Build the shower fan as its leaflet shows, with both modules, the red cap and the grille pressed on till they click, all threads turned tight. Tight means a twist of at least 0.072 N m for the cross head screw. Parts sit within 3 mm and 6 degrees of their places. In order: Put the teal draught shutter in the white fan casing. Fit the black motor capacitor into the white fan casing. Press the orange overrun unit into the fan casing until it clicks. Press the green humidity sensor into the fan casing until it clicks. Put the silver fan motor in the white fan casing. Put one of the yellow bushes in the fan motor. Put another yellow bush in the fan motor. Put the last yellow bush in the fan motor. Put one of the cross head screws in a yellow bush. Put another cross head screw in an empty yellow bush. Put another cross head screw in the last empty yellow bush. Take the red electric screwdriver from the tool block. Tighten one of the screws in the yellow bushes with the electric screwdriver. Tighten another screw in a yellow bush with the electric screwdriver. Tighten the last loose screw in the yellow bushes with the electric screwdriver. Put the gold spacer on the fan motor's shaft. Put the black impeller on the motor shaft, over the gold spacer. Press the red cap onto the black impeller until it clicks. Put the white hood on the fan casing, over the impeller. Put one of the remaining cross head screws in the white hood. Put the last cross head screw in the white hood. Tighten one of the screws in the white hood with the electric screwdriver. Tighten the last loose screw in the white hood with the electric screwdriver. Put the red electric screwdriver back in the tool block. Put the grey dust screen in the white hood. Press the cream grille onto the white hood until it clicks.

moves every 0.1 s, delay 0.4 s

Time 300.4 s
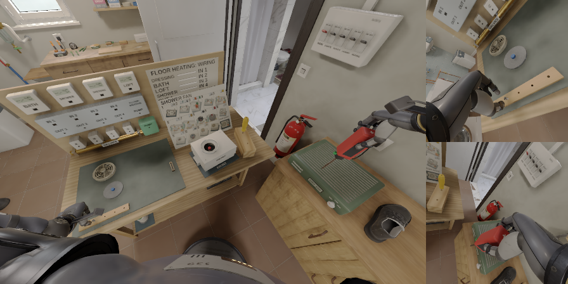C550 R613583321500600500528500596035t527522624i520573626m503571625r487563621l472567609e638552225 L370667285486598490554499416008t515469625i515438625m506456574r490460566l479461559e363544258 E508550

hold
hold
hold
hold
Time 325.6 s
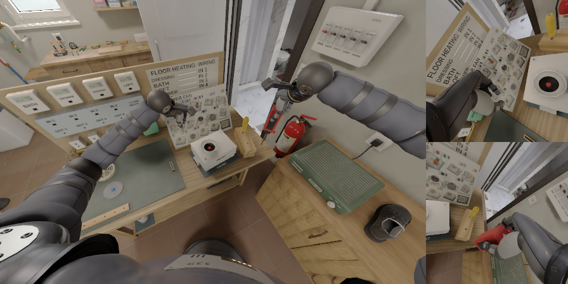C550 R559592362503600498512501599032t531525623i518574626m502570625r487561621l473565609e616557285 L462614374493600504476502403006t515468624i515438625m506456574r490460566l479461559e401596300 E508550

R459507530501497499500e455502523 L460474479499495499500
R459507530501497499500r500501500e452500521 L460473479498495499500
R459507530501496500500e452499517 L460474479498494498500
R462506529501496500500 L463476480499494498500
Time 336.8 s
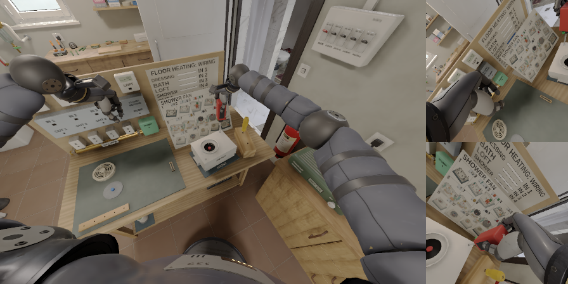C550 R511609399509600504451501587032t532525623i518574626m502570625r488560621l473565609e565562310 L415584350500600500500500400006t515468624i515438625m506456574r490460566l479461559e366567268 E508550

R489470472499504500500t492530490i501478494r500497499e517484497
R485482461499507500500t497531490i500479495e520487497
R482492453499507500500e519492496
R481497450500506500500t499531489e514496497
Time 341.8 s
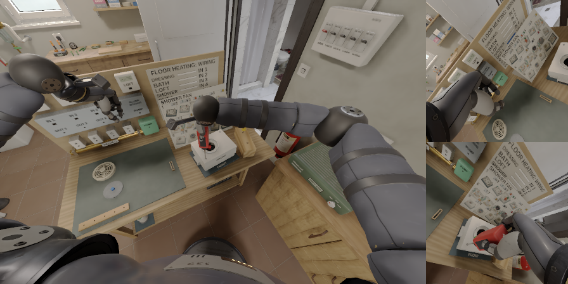C550 R491608352514599503470501595030t535525623i519573626m503568625r488561621l473565609e572559310 L415583350500600500500500400006t515468624i515438625m506456574r490460566l479461559e367567270 E508550

R501507500
R501507500r500499500
hold
hold
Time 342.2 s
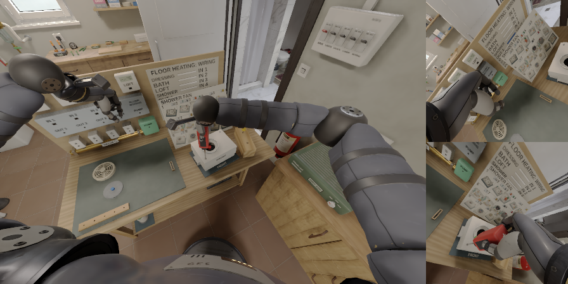C550 R491608352514599503470501595030t535525623i519573626m503568625r488561621l473565609e572559310 L416583350500600500500500400006t515468624i515438625m506456574r490460566l479461559e367567270 E508550

R502507500
hold
Rt492528491r500501500
R501507500
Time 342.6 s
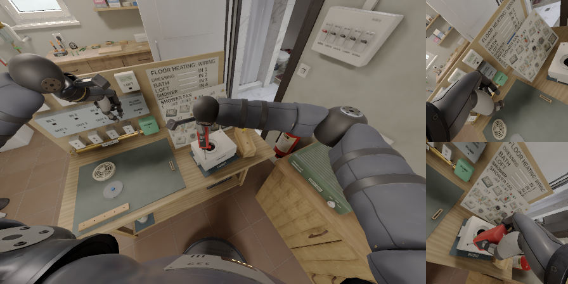C550 R491608352514599503470501595031t535525623i519573626m503568625r488561621l473565609e572559310 L416583350500600500500500400006t515468624i515438625m506456574r490460566l479461559e367567270 E508550

hold
hold
hold
Rr500499500
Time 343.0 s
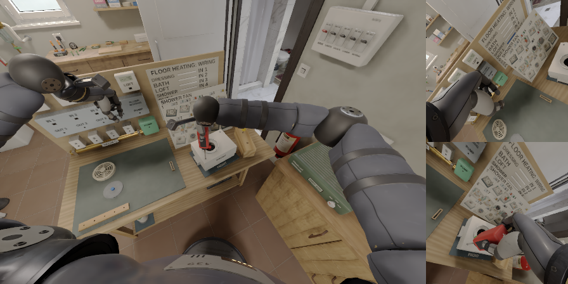C550 R491608352514599503470501595031t535525623i519573626m503568625r488561621l473565609e572559310 L415583350500600500500500400006t515468624i515438625m506456574r490460566l479461559e367567270 E508550

hold
hold
R501507500
hold
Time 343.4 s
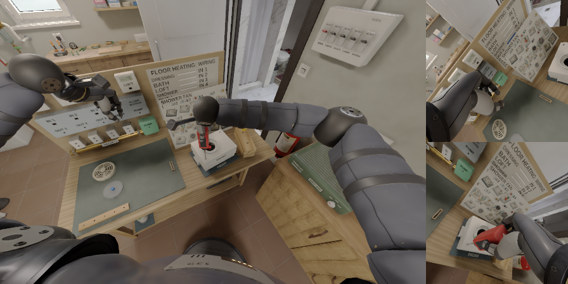C550 R491608352514599503470501595031t534525623i519573626m503568625r488561621l473565609e572559310 L416583350500600500500500400006t515468624i515438625m506456574r490460566l479461559e367567270 E508550

Rr500501500
hold
hold
hold
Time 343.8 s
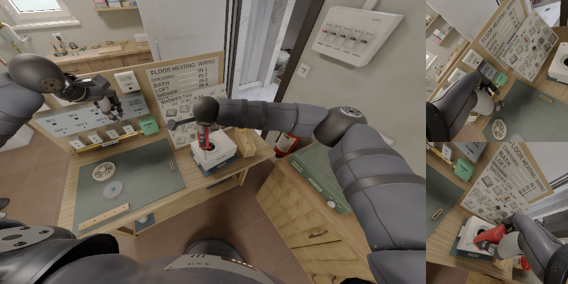C550 R491608352514599503470501595031t534525623i519573626m503568625r488561621l473565609e571559310 L415583350500600500500500400006t515468624i515438625m506456574r490460566l479461559e367567270 E508550

R502506500
R502507500500501499500t496529490m501491497r500498500
hold
Rt500530490r500499500
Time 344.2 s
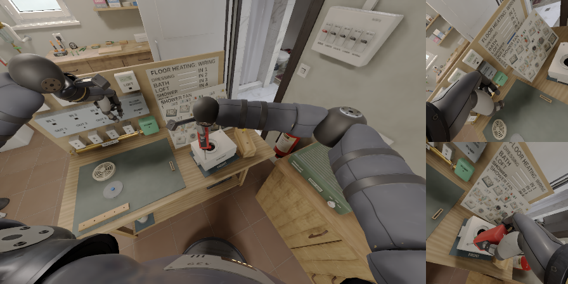C550 R491608352514599503470501595032t532525623i519574626m503569625r488561621l473565609e571559310 L416583350500600500500500400006t515468624i515438625m506456574r490460566l479461559e367567270 E508550

Rt504531489i499479494m500488496r500502500
hold
hold
Ri499482495r500498499
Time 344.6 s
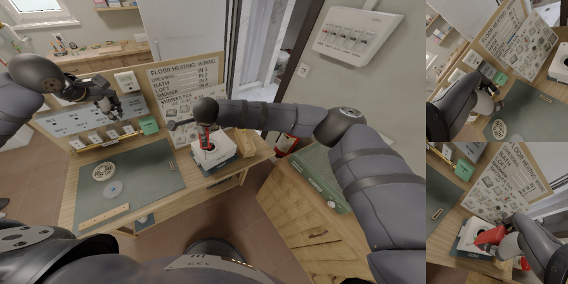C550 R491609352514599504470501595035t526523624i521573626m504572626r488561621l473565609e571559310 L416583350500600500500500400006t515468624i515438625m506456574r490460566l479461559e367567270 E508550

hold
hold
hold
hold
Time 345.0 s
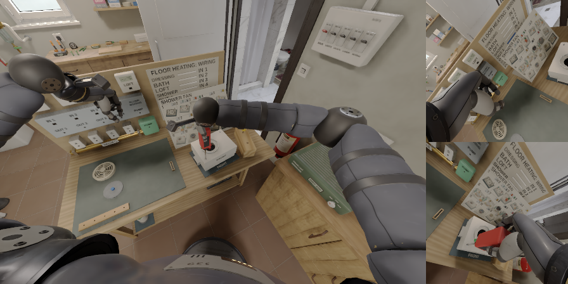C550 R490609352514599504469501595037t519521624i521572626m504574626r488563621l473565609e572559310 L416583350500600500500500400006t515468624i515438625m506456574r490460566l479461559e367567270 E508550

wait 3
Rt511534488i498481495m499486496r500499500
hold
hold
R503507500500495499500
R503506500500487499500
R503506501499484500500
R502506501499484500500t509533488m500488497r500502501e511501497
R501506500500483499500r500504501e511499497
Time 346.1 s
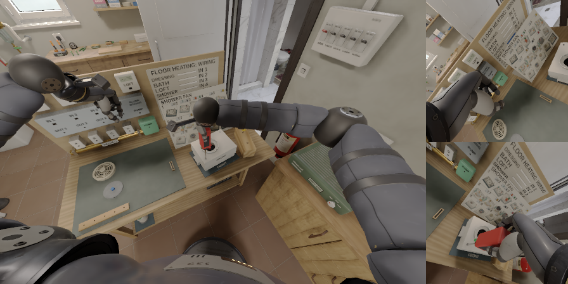C550 R491609351514599504468501595037t519521624i520572626m503574626r487562621l473565609e572559310 L416583350500600500500500400006t515468624i515438625m506456574r490460566l479461559e367567270 E508550

R501506500500484499500e510501497
R500506500500490500500t502530490m501491498e506503498
Rm501493498r500497499e503501499
R501502500
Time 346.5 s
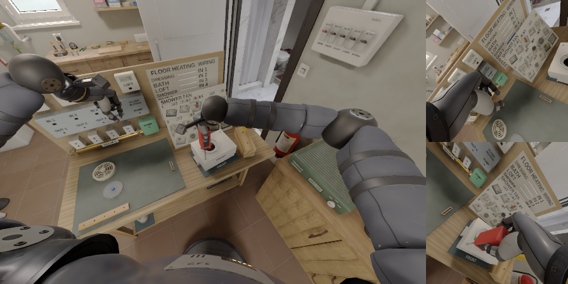C550 R491609352512599507447501585034t527523624i519573626m502571625r487560620l473565609e577560309 L415583350500600500500500400006t515468624i515438625m506456574r490460566l479461559e366567270 E508550

R501499500
R500496500i501479495r501500500
R500493500
R500490500500500500500
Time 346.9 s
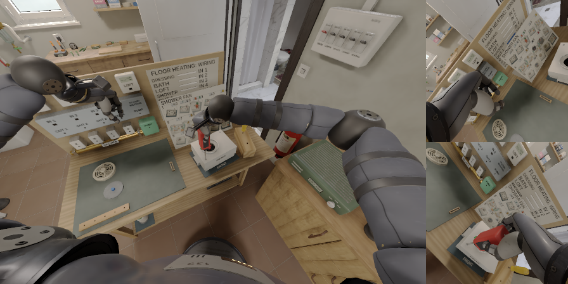C550 R491609352511599509434500575032t532525623i518573626m502569625r487562621l473565609e580559308 L415584350500600500500500400006t515468624i515438625m506456574r490460566l479461559e366567269 E508550

R500486500
R500477500
R500466500t487528491i502477494m502491497
R507462500
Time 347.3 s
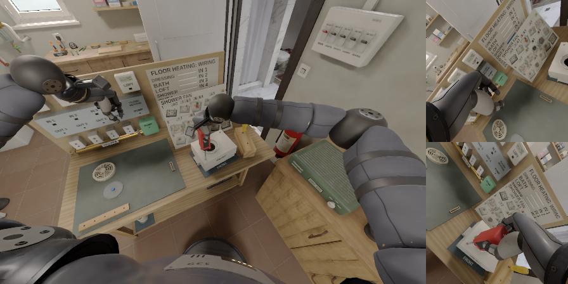C550 R491609351512599508434502575032t533525623i518574626m502570625r488561621l473565609e580558307 L416584350500600500500500400006t515468624i515438625m506456574r490460566l479461559e367567269 E508550

R516463506500501500500
R530472516499503501500
R542485523498505503500t493530490i500479495r500497499e528494489
R548495525498505503500t495530490
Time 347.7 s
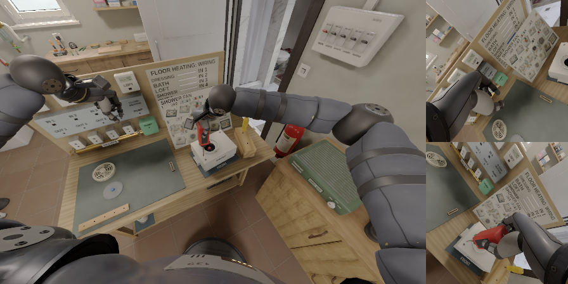C550 R491601352512599509434501575030t535527623i518575626m502569625r488561621l473565609e580555307 L415584350500600500500500400006t515468624i515438625m506456574r490460566l479461559e366567269 E508550

R548500525498505503500
R547503524498505502500t497531490
R546503524499504502500
R546502525499504502500t498531489
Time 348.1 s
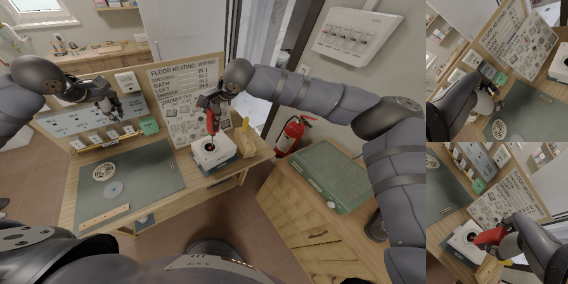C550 R503589358510599507437501578034t527523624i520573626m503571626r488563621l473565609e588550305 L416584350500600500500500400006t515468624i515438625m506456574r490460566l479461559e367567269 E508550

R547503525498505503500
R547504525499505503500e513503492
R546508524499504502500e509504494
R544514523499504502500t498531489m501491497e506508496
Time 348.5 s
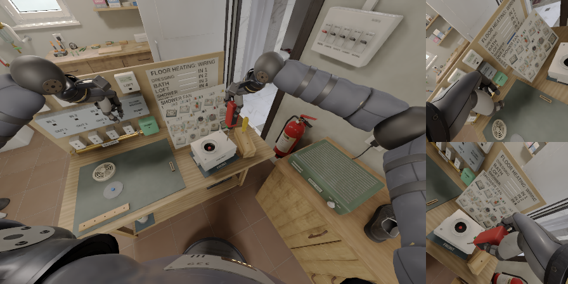C550 R523590369507600504443501582034t528523624i520573626m503571626r488562621l473565609e598552300 L415584350500600500500500400006t515468624i515438625m506456574r490460566l479461559e366567269 E508550

R540520521499505503500e504512497
R531529516e502516498
R521535510e500517499
R510532505500501500500e499514499
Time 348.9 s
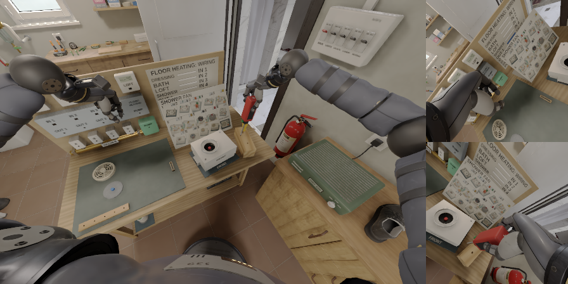C550 R543592379503600501448500586033t529524624i520574626m503570626r488562621l473565609e604554296 L415584350500600500500500400006t515468624i515438625m506456574r490460566l479461559e366567269 E508550

R503522501
R499511499t497530489i500478494r500500501
hold
hold
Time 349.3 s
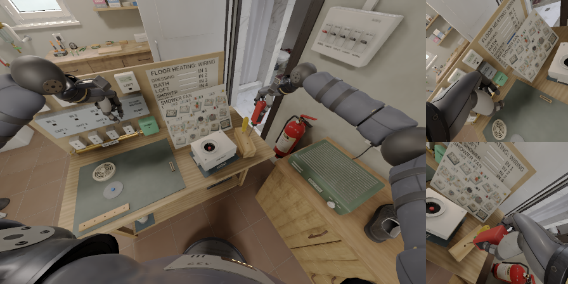C550 R557605387500600500452500588033t531524624i520574626m503570625r488561620l473565609e605561295 L415584350500600500500500400006t515468624i515438625m506456574r490460566l479461559e366567269 E508550

Rt497529490r500502500
hold
hold
Ri500478494m500493498r500498499
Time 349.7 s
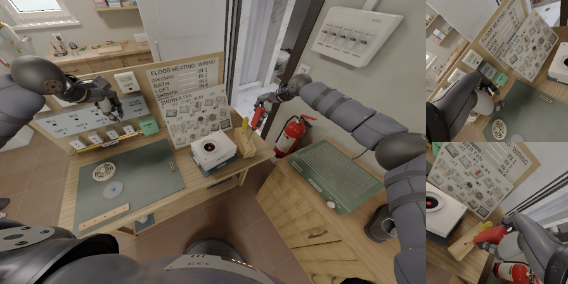C550 R558612387500600500453500588032t532525623i520574626m503570625r488561621l473565609e604564294 L416584350500600500500500400006t515468624i515438625m506456574r490460566l479461559e366567269 E508550

hold
hold
R496498498501499498500
R492498496502499496500
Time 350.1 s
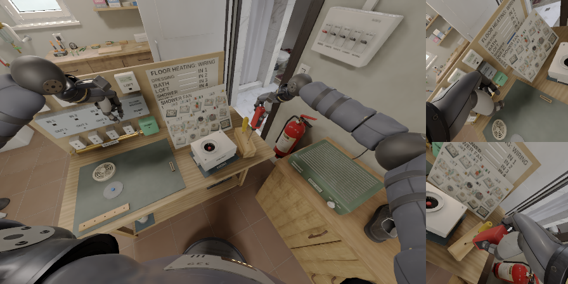C550 R558612387500600500453500588031t534525623i520574626m503569625r488563621l473565609e604564294 L415584350500600500500500400006t515468624i515438625m506456574r490460566l479461559e366567269 E508550

R487499495503499494500
R486499494504499492500
R488499495503500493500
R492498496502500495500
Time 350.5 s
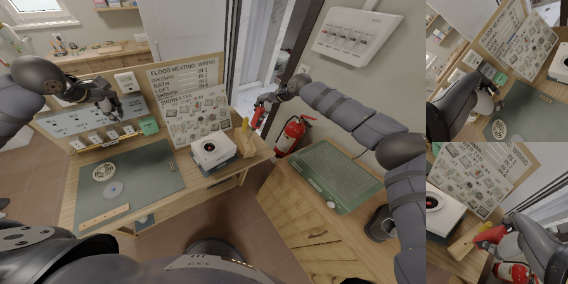C550 R557612387502600500452500588031t534525623i519574626m503569625r488561620l473565609e604564294 L415584350500600500500500400006t515468624i515438625m506456574r490460566l479461559e366567269 E508550

R495499497
hold
R500505500
R500510500
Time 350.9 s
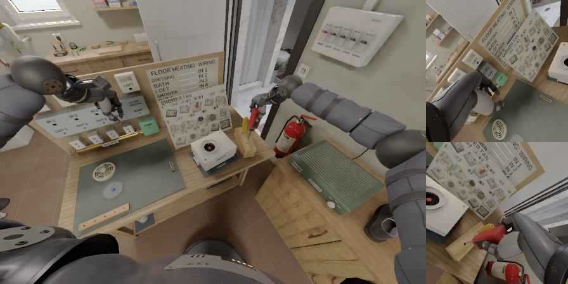C550 R553612385512599505452501588031t534525623i519574626m503569625r488561620l473565609e604563295 L416584350500600500500500400006t515468624i515438625m506456574r490460566l479461559e366567269 E508550

R500511499
R500508499
R500506499
R500506499
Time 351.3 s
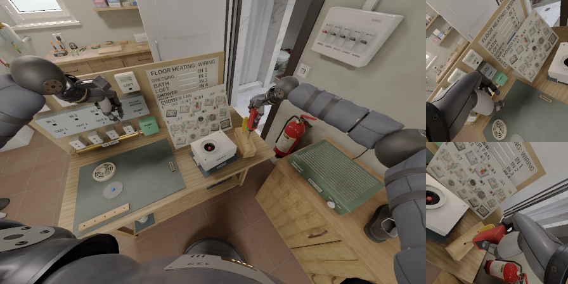C550 R551613385514599506451501587031t534525623i519574626m503569625r488561620l473565609e603563296 L415584350500600500500500400006t515468624i515438625m506456574r490460566l479461559e366567269 E508550

R500512499
R500520500500500499500
R501529500e498510499
R503538499t485527492m502492497e498512499
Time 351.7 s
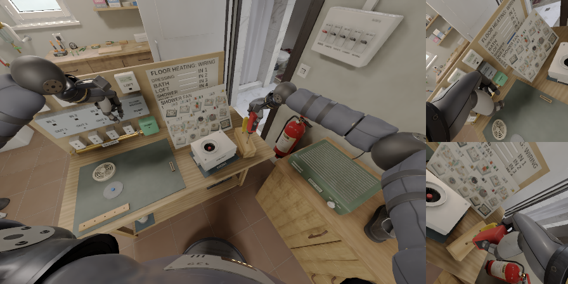C550 R552617385514599506451501587031t534525623i519574626m503569625r488561620l473565609e603565295 L415584350500600500500500400006t515468624i515438625m506456574r490460566l479461559e366567269 E508550

R503531502
R501516501
R500509498t492529490i501479495
R499505498t495530490r500497499
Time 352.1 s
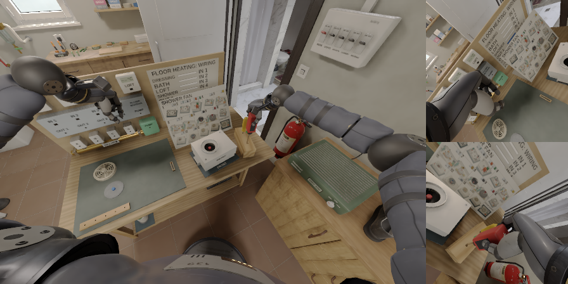C550 R551621386514599507451501587030t535526622i519574626m502569625r488561620l473565609e603567297 L416584350500600501500501400006t515468624i515438625m506456574r490460566l479461559e367567270 E508550

Rt497530490
hold
Rt498530490r500499500
Rt498531489
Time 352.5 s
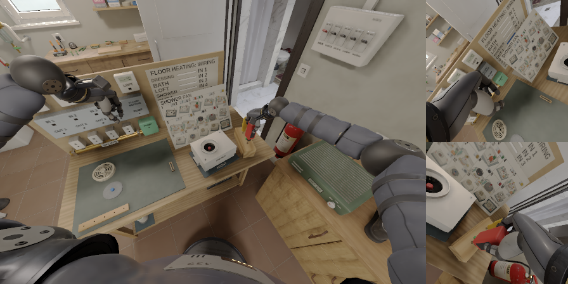C550 R552631384514599506451502587034t527524624i520574626m504571626r488563621l473565609e601571295 L415584350500600500500500400006t515468624i515438625m506456574r490460566l479461559e366567269 E508550

hold
R500498499t498530489m500490497r500501500
hold
Rt499530489
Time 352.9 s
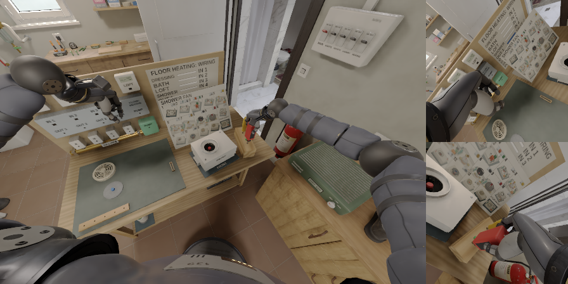C550 R551633384514599506451502587034t529524624i520574626m504571626r487561621l473565609e601572295 L415584350500600500500500400006t515468624i515438625m506456574r490460566l479461559e366567269 E508550

Rr500499500
R500498499
hold
hold
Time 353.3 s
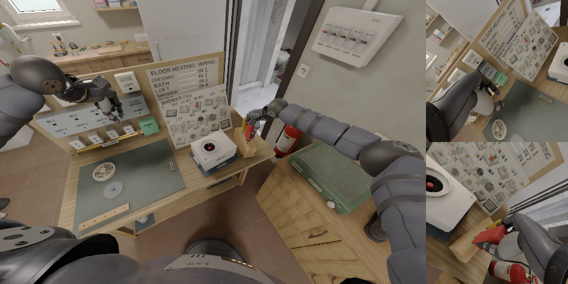C550 R552632385514599506451501587033t531525623i520574626m503570625r487561621l473565609e601572295 L416584350500600500500500400006t515468624i515438625m506456574r490460566l479461559e366567269 E508550

Rt495521494i500482496m500494498r500502501
Rt492516497i500485497m500496499
Rt490512498i500487497m500497499
Rt490510499i501489498r500501500
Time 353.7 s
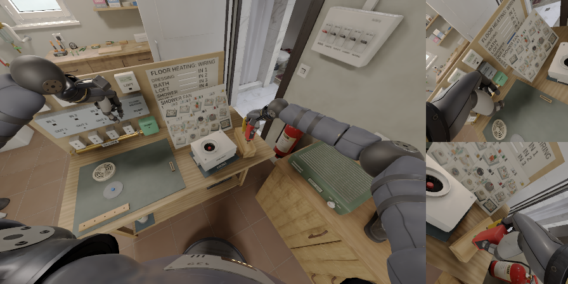C550 R552632385514599506451501587031t534525623i520574626m503569625r487561621l473565609e601572295 L415584350500600500500500400006t515468624i515438625m506456574r490460566l479461559e366567269 E508550

Rt491510498i501490498m501497499
Rt492509498i501492499m501497499
Ri500493499
Rt494509499
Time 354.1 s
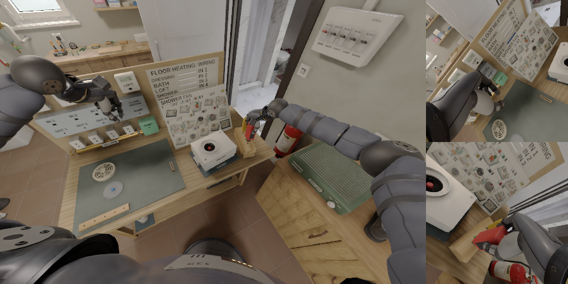C550 R552632385514599506451501587034t529523624i519573626m503570626r487562622l473565609e601572295 L415584350500600500500500400006t515468624i515438625m506456574r490460566l479461559e366567269 E508550

R501500499t496507499i500496499m500497499
Rt499503500i500499500m500499500
Rt501500500i500501500m500501500r500501500l500501500
Rt501498500i500502500m500502500r500502500l500503500
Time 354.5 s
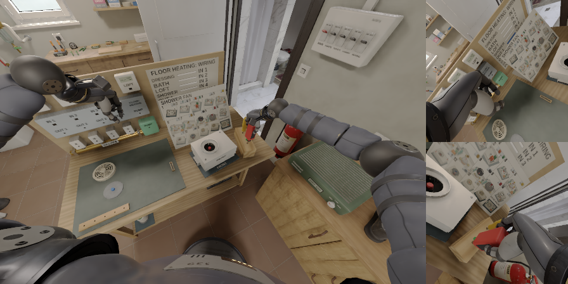C550 R552632385514599506451501587037t524520624i520573626m503571626r487564622l473565609e601572295 L416584350500600500500500400006t515468624i515438625m506456574r490460566l479461559e366567269 E508550

Rt501497500i500503500m500503500r500504500l500504500
Rt500496500i500504500m500504500r500505500l500505500
Rt496490500i500511500m500511500r500519500l500518500
R499500500t493492499i500509499m501510499l500517500
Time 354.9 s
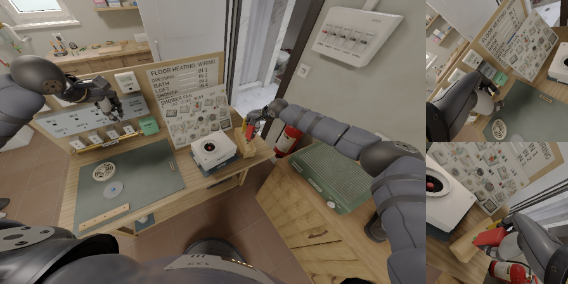C550 R552632385514599506451501587039t524519625i520574626m503572626r487564622l473566609e601572295 L416584350500600500500500400006t515468624i515438625m506456574r490460566l479461559e366567269 E508550

Rt493495499i501505499
Rt495499500
R500498500t497500500l500501500
R500488500
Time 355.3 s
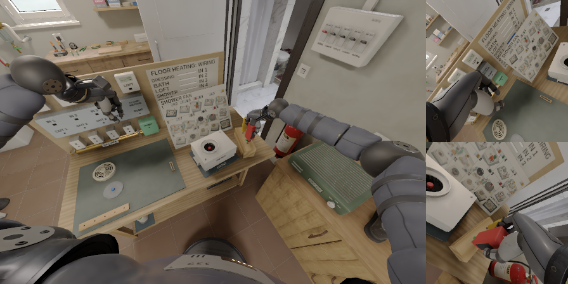C550 R552632385514599506451501587055t522512625i520582626m503581626r487578622l473580610e601572295 L415584350500600500500500400006t515468624i515438625m506456574r490460566l479461559e366567269 E508550

R501476499
R503464497
R507456493e513478495
R514457485500502501500e520477489
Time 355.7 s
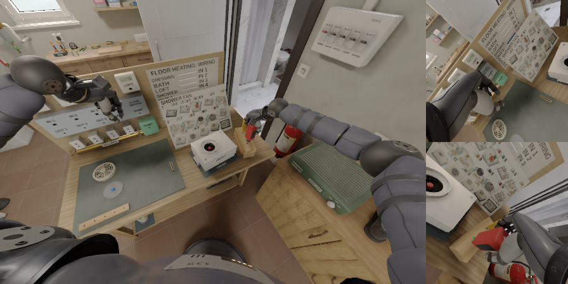C550 R552632385514599506451501587061t516509624i521585625m504585625r487585622l473587609e601572295 L415584350500600500500500400006t515468624i515438625m506456574r490460566l479461559e366567269 E508550

R522464478500504501500
R525475476500509502500
R526484475499513503500
R530486470499515503500
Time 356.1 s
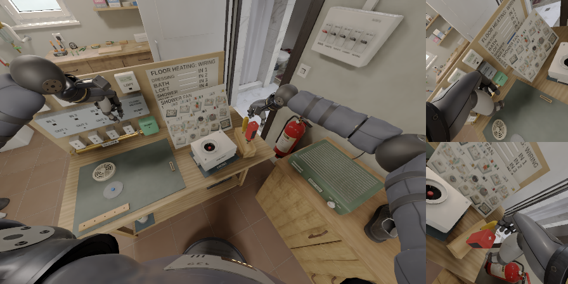C550 R554615382514599507452501588061t516509624i521585625m504585625r487585622l473587609e605565294 L416584350500600500500500400006t515468624i515438625m506456574r490460566l479461559e367567269 E508550

R534484466499514503500
R536484463499513503500
R537484463499513503500
R538484463499514503500
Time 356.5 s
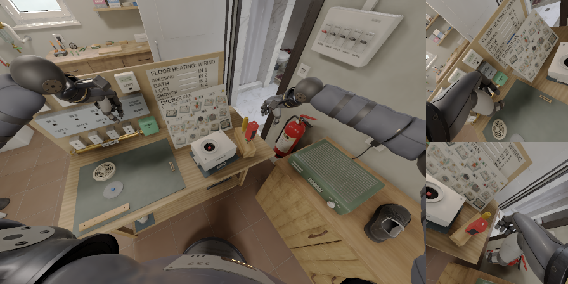C550 R564605372512599505465500594061t516509624i521585625m504585625r487585622l473587609e616560285 L415584350500600500500500400006t515468624i515438625m506456574r490460566l479461559e366567269 E508550

R537484463499514502500e520489459
R537484463499513502500
R537484463499513503500
R537484463499513503500
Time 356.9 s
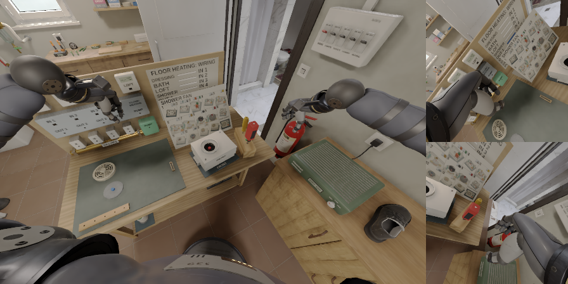C550 R580598356508600503485498599061t516509624i521585625m504585625r487585622l473587609e628557269 L415584350500600500500500400006t515468624i515438625m506456574r490460566l479461559e366567269 E508550

R537483464500513503500
R535485465499513502500
R532486468499512502500
R525489475499509502500
